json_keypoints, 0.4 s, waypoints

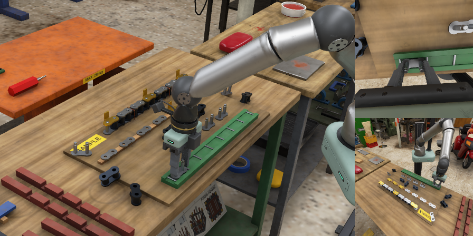R 580 103 50, 0 0 -100, -61 -79 0, 41. Camera 727 1237 887, -10 -85 -52, -99 7 8
{"arm": {"points": [580.1, 103.7, 170.1, 598.6, 127.6, 50.0, 561.8, 79.3, 50.1]}}

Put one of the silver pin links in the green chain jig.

{"arm": {"points": [580.0, 103.6, 168.0, 601.6, 131.5, 48.0, 558.7, 75.3, 48.1]}}
